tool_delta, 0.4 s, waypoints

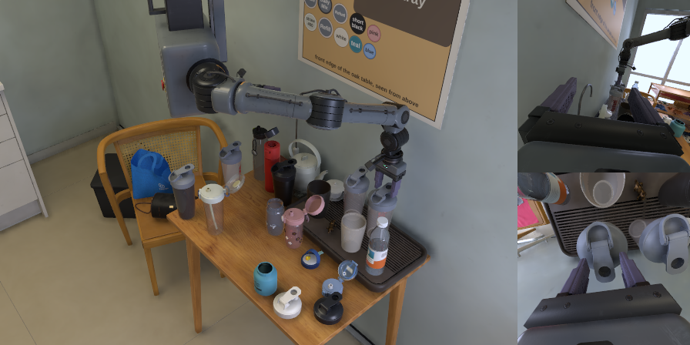R 408 1165 1378, 0 100 0, -65 0 76, 56. L 27 1056 1812, 83 -17 -52, -53 0 -85, 94. Base. Camera 1410, -1 62 78, 100 2 0

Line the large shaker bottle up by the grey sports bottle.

R500500503500500500460 L500500500 B500500500
